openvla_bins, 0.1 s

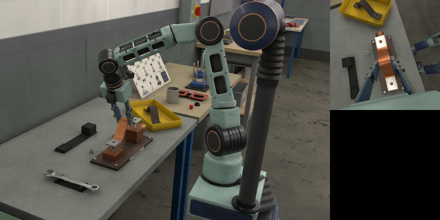R -158 35 1406, 12 71 69, 91 20 -36, 38. Base. Camera 704, 7 -93 -37

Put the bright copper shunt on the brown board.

128 129 129 128 128 128 53 128 128 128
